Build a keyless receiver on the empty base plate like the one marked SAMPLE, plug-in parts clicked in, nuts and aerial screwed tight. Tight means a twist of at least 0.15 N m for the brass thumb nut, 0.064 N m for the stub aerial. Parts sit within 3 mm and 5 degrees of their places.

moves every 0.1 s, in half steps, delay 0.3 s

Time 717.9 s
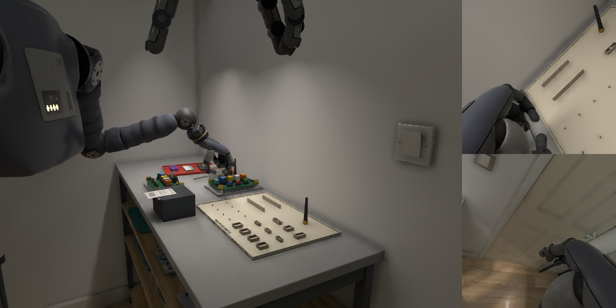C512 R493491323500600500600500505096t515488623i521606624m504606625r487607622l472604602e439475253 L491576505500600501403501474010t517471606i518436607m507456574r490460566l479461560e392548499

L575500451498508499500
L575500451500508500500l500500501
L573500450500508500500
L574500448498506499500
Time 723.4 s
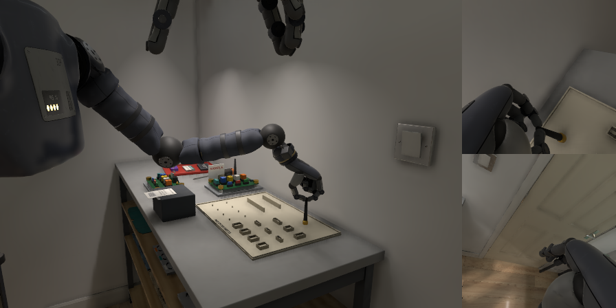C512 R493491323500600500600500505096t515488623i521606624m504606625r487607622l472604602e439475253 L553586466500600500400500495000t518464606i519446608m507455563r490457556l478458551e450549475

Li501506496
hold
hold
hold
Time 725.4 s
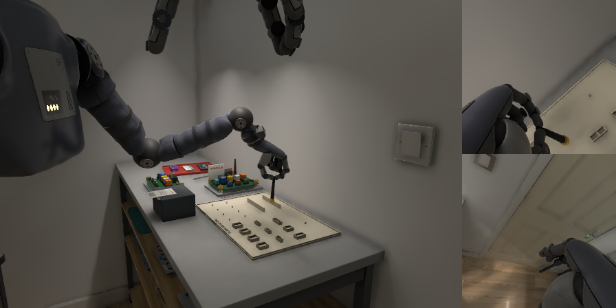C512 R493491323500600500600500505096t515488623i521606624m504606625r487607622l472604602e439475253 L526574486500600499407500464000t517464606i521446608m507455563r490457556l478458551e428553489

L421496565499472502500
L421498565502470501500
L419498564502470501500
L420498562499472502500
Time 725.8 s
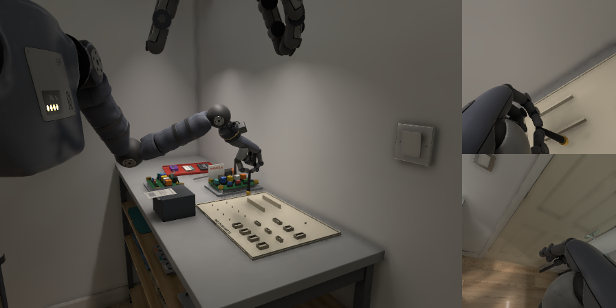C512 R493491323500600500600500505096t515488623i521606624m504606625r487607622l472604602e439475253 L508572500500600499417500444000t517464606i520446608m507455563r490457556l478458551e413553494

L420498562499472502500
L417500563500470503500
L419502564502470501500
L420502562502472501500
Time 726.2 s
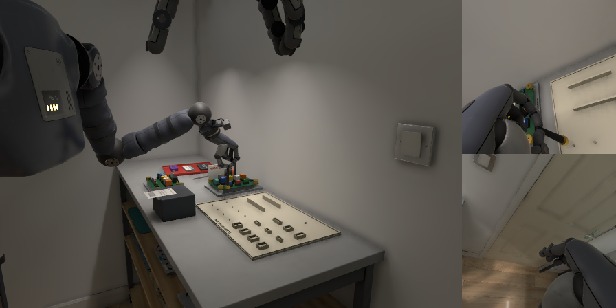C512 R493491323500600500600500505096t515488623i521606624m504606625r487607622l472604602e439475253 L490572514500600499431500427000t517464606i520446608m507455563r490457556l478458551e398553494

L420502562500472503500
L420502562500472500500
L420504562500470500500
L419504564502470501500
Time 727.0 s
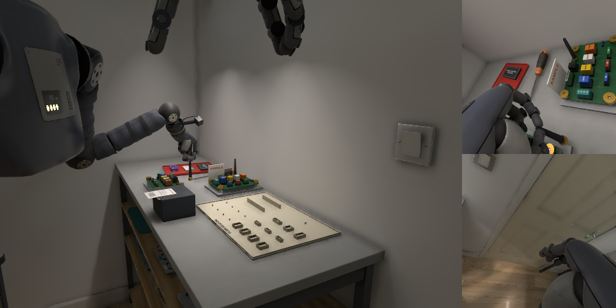C512 R493491323500600500600500505096t515488623i521606624m504606625r487607622l472604602e439475253 L454573542500600499469499405000t517464606i520446608m507455563r490457556l478458551e377553487

L477508517
L494502505
L500500500502500501500
hold
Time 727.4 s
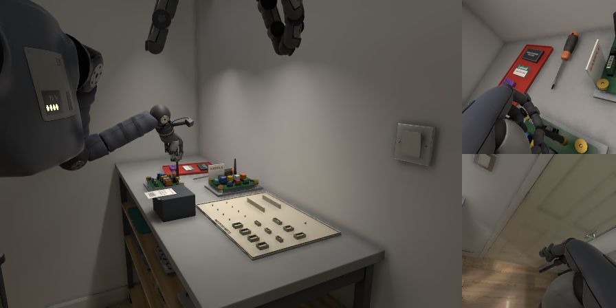C512 R493491323500600500600500505096t515488623i521606624m504606625r487607622l472604602e439475253 L443576549500600499482499402000t517464606i520446608m507455563r490457556l478458551e374553485

Lt504487493i502513491
L500504500504498498500
L500510500506498495500
L501512498505500494500t502490495i502510493e488504486
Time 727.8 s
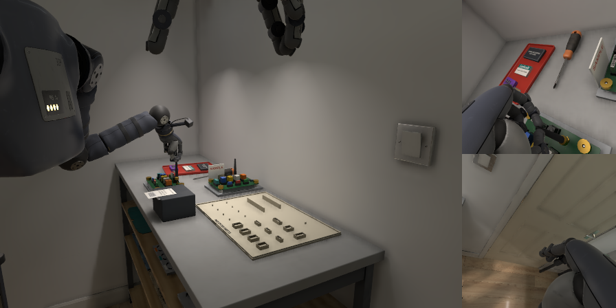C512 R493491323500600500600500505096t515488623i521606624m504606625r487607622l472604602e439475253 L443576549500600499482499402000t517464606i520446608m507455563r490457556l478458551e374553485

L498510499t501494498i501506496
L498510499
L500512500i500507495
Lt501492496i502508495
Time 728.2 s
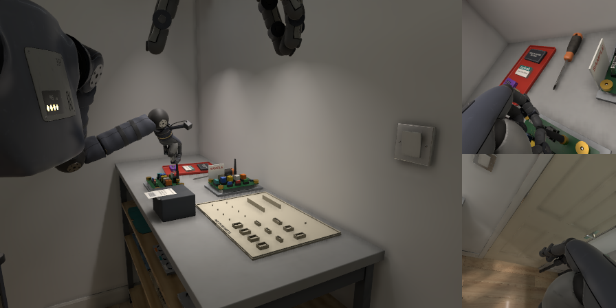C512 R493491323500600500600500505096t515488623i521606624m504606625r487607622l472604602e439475253 L443578550503600503482503402000t519464606i520446608m507455563r490457556l478458551e373554482

Lt501490495i502509495
Lt501489494i502510494
Lt500488494i501511493
L499504502t501486493i501513492
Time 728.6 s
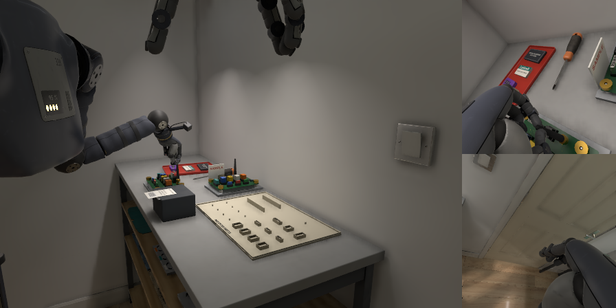C512 R493491322500600500600500505096t515488623i521606624m504606625r487607622l472604602e439475253 L444578550503600503482504402000t519464606i520446607m507455563r490457556l478458551e372555482

L499496502i502512492
L500492500
L500492500t501489495i502510494
Lt501494497i501506497
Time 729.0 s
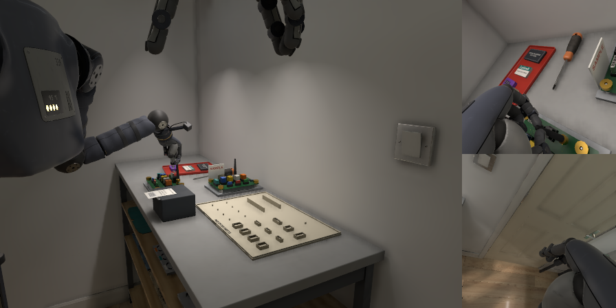C512 R493491322500600500600500505096t515488623i521606624m504606625r487607622l472604602e439475253 L443578550503600503482503402000t518464607i519446608m507455563r490457556l478458551e372555482

hold
hold
L500500500503500502500
L499500502504500505500
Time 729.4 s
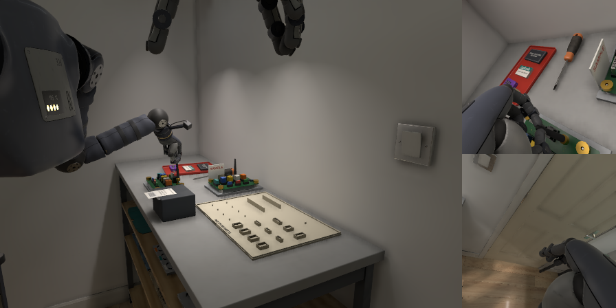C512 R493491323500600500600500505096t515488623i521606624m504606625r487607622l472604602e439475253 L443577550503600503482503402000t519464607i519446608m507455563r490457556l478458551e372554482

L499500502504500505500
L498500499504500505500
L498500499
L500500500
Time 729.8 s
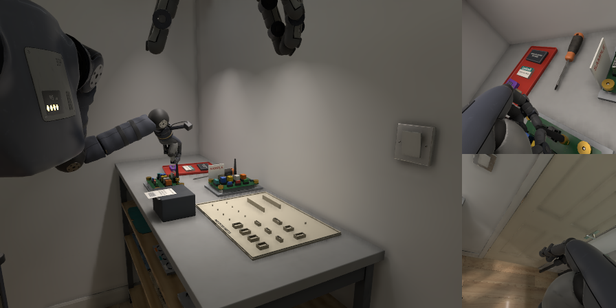C512 R493491323500600500600500505096t515488623i521606624m504606625r487607622l472604602e439475253 L443577550501600505482505402000t519464607i519446608m507455563r490457556l478458551e372554482

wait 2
L500502500
L500506500
L500508500
L500508500
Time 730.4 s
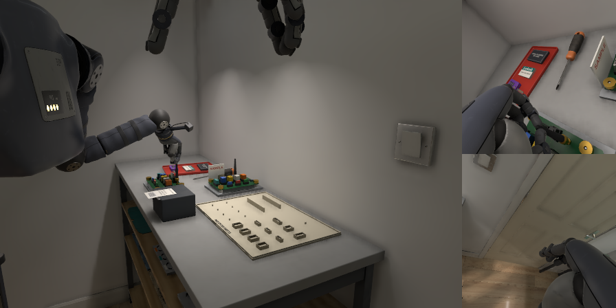C512 R493491323500600500600500505096t515488623i521606624m504606625r487607622l472604602e439475253 L443577550499600506482506402000t519464607i519446608m507455563r490457556l478458551e372554483

L500506500
hold
hold
Lt499493497
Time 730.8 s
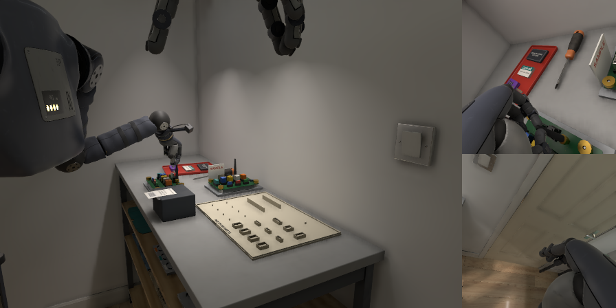C512 R493491323500600500600500505096t515488623i521606624m504606625r487607622l472604602e439475253 L443579550499600506482505402000t519464607i519446608m507455563r490457556l478458551e372554482

hold
L500502500497506500500t500491495i502507495
L502502501491520498500t501490494i502508494
L503504500488546499500t500493497i501505497
L503502500493580500500
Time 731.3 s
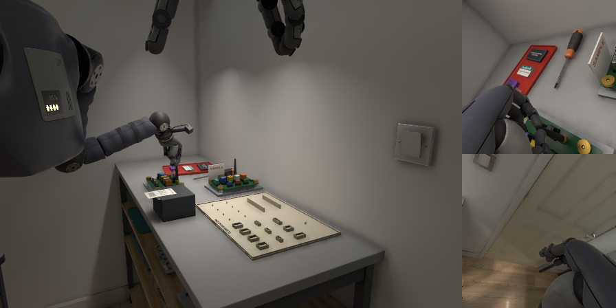C512 R493491323500600500600500505096t515488623i521606624m504606625r487607622l472604602e439475253 L443579550499600506482505402000t518464607i519447608m507455563r490457556l478458551e372554482

L503502500497600500500t501492496i500507496
L503502500500602500500t501491495i501509495
L503502500500598500500t501489494i501511494
L501502498500598500500t501488493i500512493
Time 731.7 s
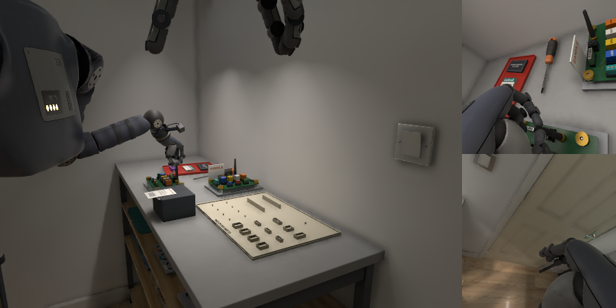C512 R493491323500600500600500505096t515488623i521606624m504606625r487607622l472604602e439475253 L443580550500600500449500414000t518464607i520446608m507455563r490457556l478458551e365548485

L501502498500600500500t501487492i500513492e525466549
L501502498500604500500
L501502498499608502500
L501502498499608502500
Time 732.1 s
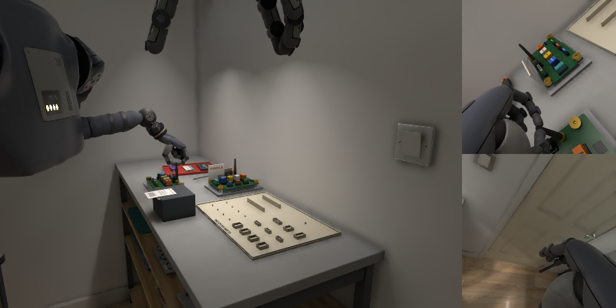C512 R493491323500600500600500505096t515488623i521606624m504606625r487607622l472604602e439475253 L444580550500600501404500473000t518464606i521446608m507455563r490457556l478458551e360534495

L500502497500608500500
L500502497500610500500
L500502497499610502500
L500502497500608503500
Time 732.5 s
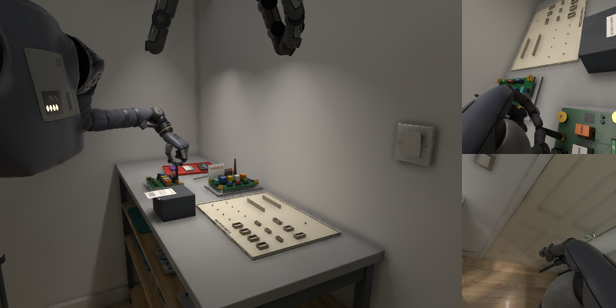C512 R493491323500600500600500505096t515488623i521606624m504606625r487607622l472604602e439475253 L445580549500600501414500550000t518464606i520446608m507455563r490457556l478458551e372528508

L497502500500598503500
L496500502500558503500
L498500503500520503500
hold
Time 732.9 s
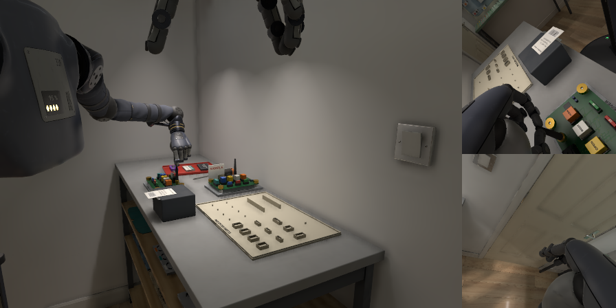C512 R493491323500600500600500505096t515488623i521606624m504606625r487607622l472604602e439475253 L445580548501600500487500599000t518464606i520446608m507455563r490457556l478458551e394516519

hold
L499500502500500500500
hold
hold
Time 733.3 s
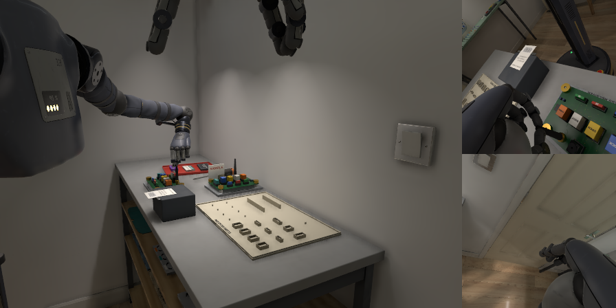C512 R493491322500600500600500505096t515488623i521606624m504606625r487607622l472604602e439475253 L445579548500600500505500600000t518464606i520446608m507455563r490457556l478458551e396515520

hold
Lt502489494i501511493
L499502502503492502500t500496498i500504498e495488504
L500502503503460502500t500501500i500499500
L500502503502428501500t500502500i500498500e444512488
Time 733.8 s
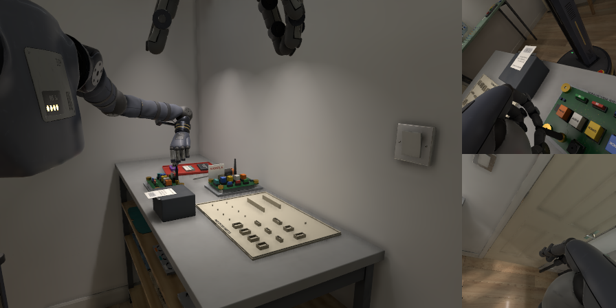C512 R493491323500600500600500505096t515488623i521606624m504606625r487607622l472604602e439475253 L445579548501600499505501600000t518464606i520446608m507455563r490457556l478458551e396515520

L499502502500408500500t500503500i500497500
L498500503500398500500t500505501i500496500
L498500503502394501500t500506501i499493500m500501505r500501502l500501501
L498500503502394501500t500502500m500501506r500502506l501502505
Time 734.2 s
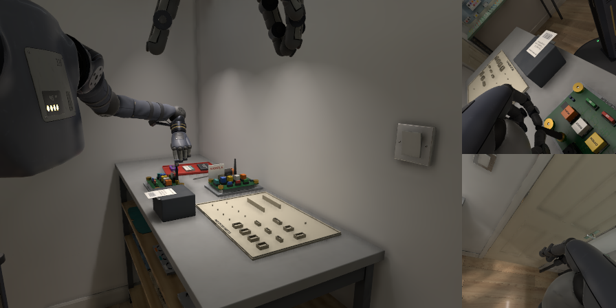C512 R493491323500600500600500505096t515488623i521606624m504606625r487607622l472604602e439475253 L445580549500600500459500591001t518466607i520444608m507455563r490457556l478458551e386518517

L499500502501396498500i498497499m500500507r500502504l500501504
L497500500501396498500m499500506r500502506l500501503
L498500499500396500500i499500500m499500505r500501505l501502503e447544435
L498500499500398500500m500500502r500501505e473566429
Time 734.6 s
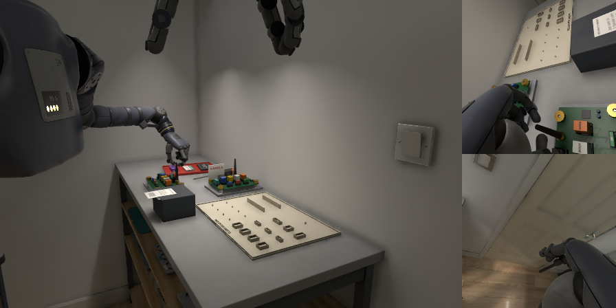C512 R493491323500600500600500505096t515488623i521606624m504606625r487607622l472604602e439475253 L444580550499600500406499533008t518470607i519437608m507456569r490459560l478460555e368527506

L500500500501400498500m500500502r500500502l501501502
L500500500501400498500r500500501l501500501e503554450
L500502497500398500500l500499501
L498502499500396500500
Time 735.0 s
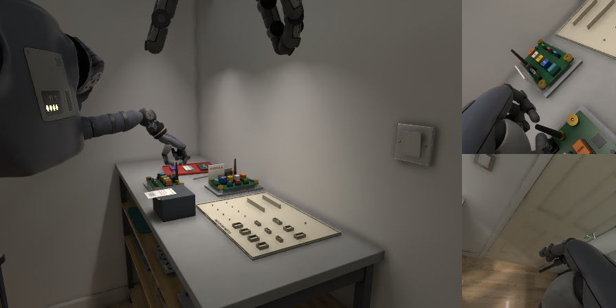C512 R493491323500600500600500505096t515488623i521606624m504606625r487607622l472604602e439475253 L444580550499600500406499466007t518469607i518437608m506457573r490460565l479462557e360536495

L498502499500394500500l500499501
L501502498499394502500
L501502498499394502500
L500502497499394502500
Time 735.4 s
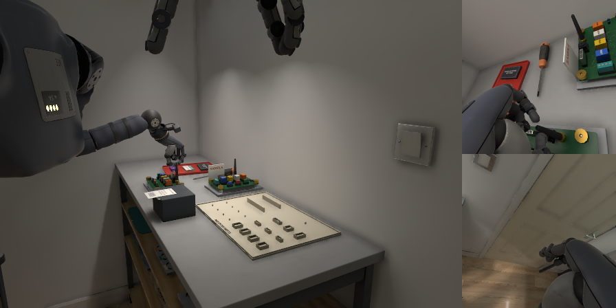C512 R493491323500600500600500505096t515488623i521606624m504606625r487607622l472604602e439475253 L443580549501600501466501406007t518469607i518437608m506457574r490460566l478461559e369552483

L500500497500418503500
L501500498499460504500
hold
hold
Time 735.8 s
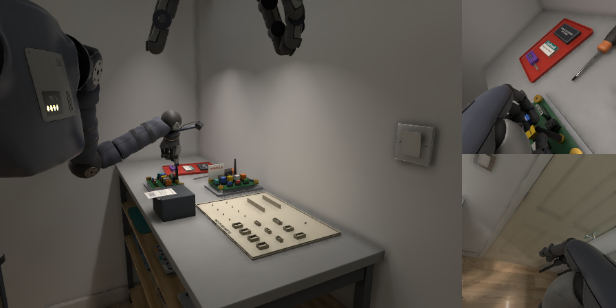C512 R493491323500600500600500505096t515488623i521606624m504606625r487607622l472604602e439475253 L443579549501600501538501407007t518469607i518437608m506457574r490460566l478461559e389560483

L498502499t500495500i501505500
hold
Li501506500
Lt500499500i500506500
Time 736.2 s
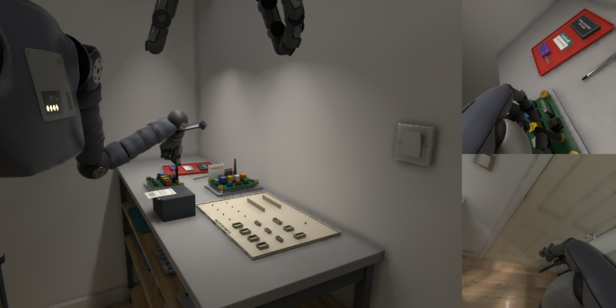C512 R493491323500600500600500505096t515488623i521606624m504606625r487607622l472604602e439475253 L443579549500600501542501409006t518468607i518438608m506457574r490460566l478461559e391560483

Lt500503500i500506500
Li501506499
Lt500497498i501504497m500500499r500500499
Lt501491495i502508494m500500497r500500497l501500498
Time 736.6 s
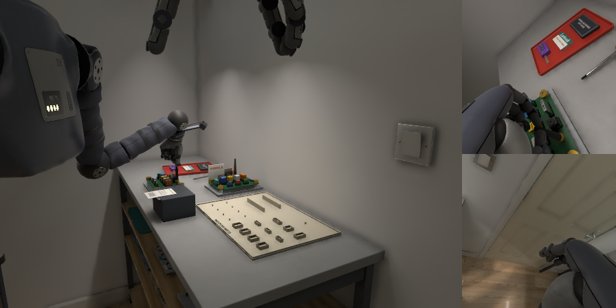C512 R493491323500600500600500505096t515488623i521606624m504606625r487607622l472604602e439475253 L443580549499600501542501409000t518465607i519444609m506457574r490460566l478461559e391560483

Lt501487493i502511492
Lm500500497r500500497l501500497
L500498500500524500500t501487494i502513492m500500497r500500497
L502498501500566500500m500500497l501500498e428482498
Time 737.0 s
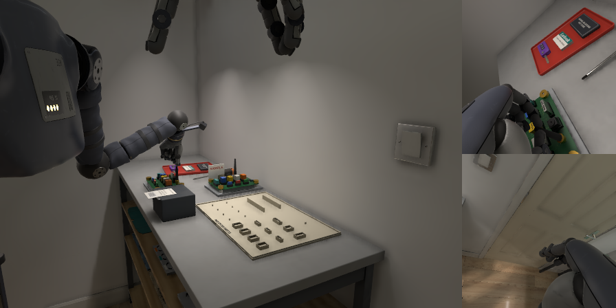C512 R493491323500600500600500505096t515488623i521606624m504606625r487607622l472604602e439475253 L443580549499600500542501409000t518465606i520447608m506457571r490460564l479461558e391560483

L502500501498594499500t501489495i502511493m500500497r500500497l500500498
L502500501498604499500t501493497i502508495m500500497l500500498
L502500501500604500500t500492496i502509494m500500497r500499497l500499498
L502500501500604500500t500491495i502510493m500500497l500499498
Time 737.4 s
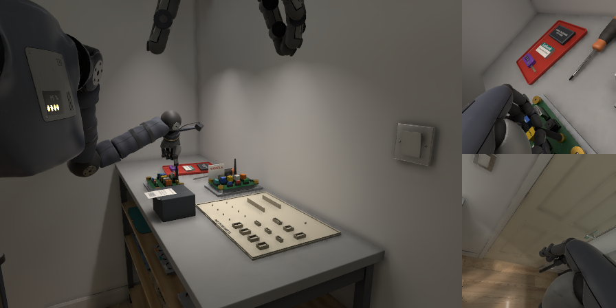C512 R493491323500600500600500505096t515488623i521606624m504606625r487607622l472604602e439475253 L443580549499600500510501401000t518464606i519446608m506457568r490460561l479461555e384558483

L503500500498604499500t500490494i501512492r500499498
L503500500498602499500t501488494m500499498r500499498l500499498
L500500500500598497500t501488493i502513491
L500500500501598498500m500499499r500499499l500499499
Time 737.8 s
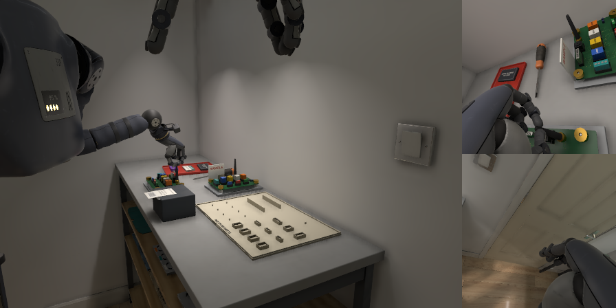C512 R493491323500600500600500505096t515488623i521606624m504606625r487607622l472604602e439475253 L444580550499600500429499430000t518464606i519446608m506456564r490459558l478460552e362544488

L500500500500600500500r500498499
L500500500499602502500
L501500498499604502500
L501500498498606499500
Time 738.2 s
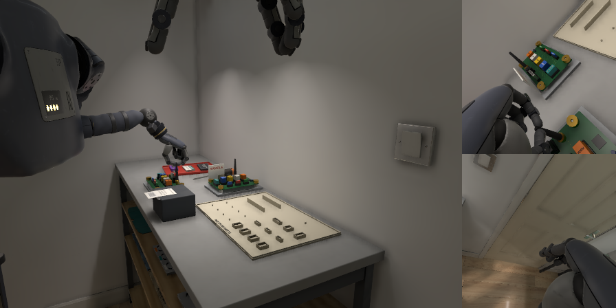C512 R493491323500600500600500505096t515488623i521606624m504606625r487607622l472604602e439475253 L444580549499600501400499497000t518464606i520446608m506455563r490458556l478459551e362532499

L500500500497606500500
L500500500499604502500
L500500500499604502500
L500500500499604502500
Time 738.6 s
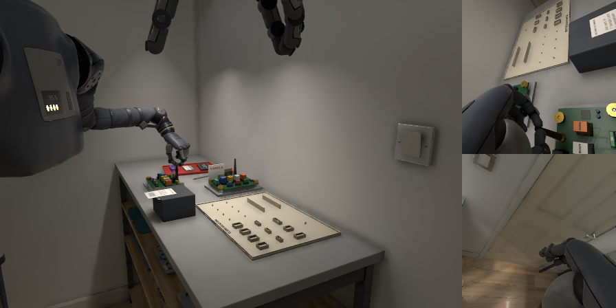C512 R493491323500600500600500505096t515488623i521606624m504606625r487607622l472604602e439475253 L445580549500600501421500562000t518464606i520446608m506455563r490457556l478459551e372527508

L499498502502588501500t500492496i501508495
L499498502502548501500t500499499i500502499
Lt500501500i500499500
L500500503499502502500t500503500i500497500
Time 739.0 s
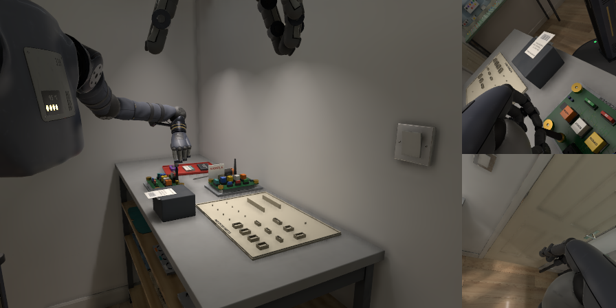C512 R493491323500600500600500505096t515488623i521606624m504606625r487607622l472604602e439475253 L445580548500600501493499600000t519464606i520446608m506455563r490457556l478459551e394516519

L499500502t500504501i500496500
Lt499506501i499492499m500500502r500501501l500501501
L500500500t499502500m500501506r500501502
Lr500502506l501502505
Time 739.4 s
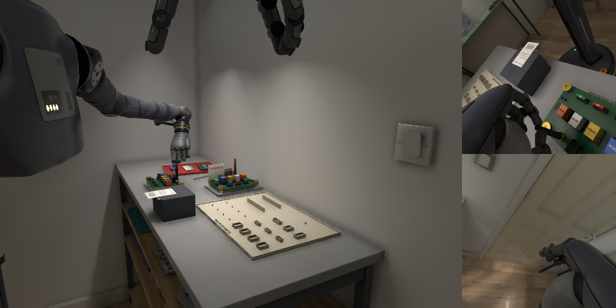C512 R493491323500600500600500505096t515488623i521606624m504606625r487607622l472604602e439475253 L445580549500600500500500600002t519466606i519444608m506455563r490457556l478459551e395516520

L500500500500484500500i499499500m500500506r500501504l501501504
L500500500500444500500m500500506r500503504
L499500502500410500500r500502503l500500504e428530476
L498500503500396500500m500500502r500501503
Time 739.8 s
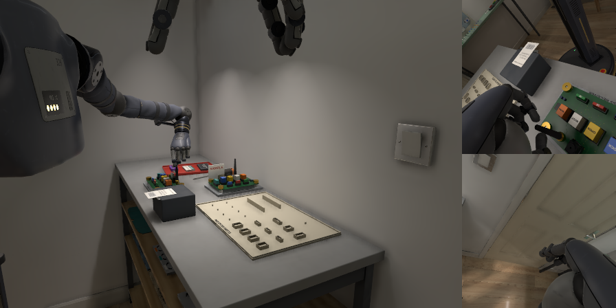C512 R493491323500600500600500505096t515488623i521606624m504606625r487607622l472604602e439475253 L445580549500600500498500600008t518469606i518437608m506456568r491459560l478460554e395516520

L498498503501396498500m500500501l500501503
L498498503501396498500r500500502l500500501
L499500502500396500500r500499501e419536444
L499500502500396500500r500499501
